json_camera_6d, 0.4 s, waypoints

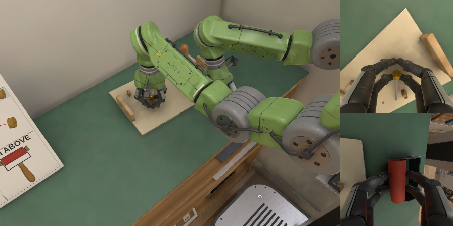R 174 -31 887, 24 78 58, 61 35 -71, 31, tips 18 -21 145, 18 26 147, -18 26 147, -18 -21 145. L -61 -39 885, -1 60 80, -100 -8 4, 0, tips 18 8 145, 18 -7 145, -18 -6 144, -18 8 144. Base. Camera 712, 1 -60 -80
{"right": {"position": [0.174, -0.031, 0.887], "rotation": [0.755, -0.527, 0.389, 0.610, 0.347, -0.713], "gripper": 0.031, "thumb": [0.018, -0.021, 0.145], "index": [0.018, 0.026, 0.147], "middle": [-0.018, 0.026, 0.147], "ring": [-0.018, -0.021, 0.145]}, "left": {"position": [-0.061, -0.039, 0.885], "rotation": [-0.089, 0.796, -0.599, -0.996, -0.080, 0.043], "gripper": 0.000, "thumb": [0.018, 0.008, 0.145], "index": [0.018, -0.007, 0.145], "middle": [-0.018, -0.006, 0.144], "ring": [-0.018, 0.008, 0.144]}, "base": [0.000, 0.000, 0.000]}

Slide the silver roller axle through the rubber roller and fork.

{"right": {"position": [0.174, -0.031, 0.887], "rotation": [0.761, -0.522, 0.386, 0.603, 0.347, -0.718], "gripper": 0.017, "thumb": [0.018, -0.004, 0.139], "index": [0.017, -0.004, 0.136], "middle": [-0.019, -0.003, 0.135], "ring": [-0.019, 0.007, 0.132]}, "left": {"position": [-0.061, -0.035, 0.888], "rotation": [-0.103, 0.796, -0.597, -0.995, -0.093, 0.049], "gripper": 0.029, "thumb": [0.018, 0.025, 0.146], "index": [0.018, -0.024, 0.147], "middle": [-0.018, -0.025, 0.147], "ring": [-0.018, 0.025, 0.147]}, "base": [-0.001, 0.000, 0.000]}
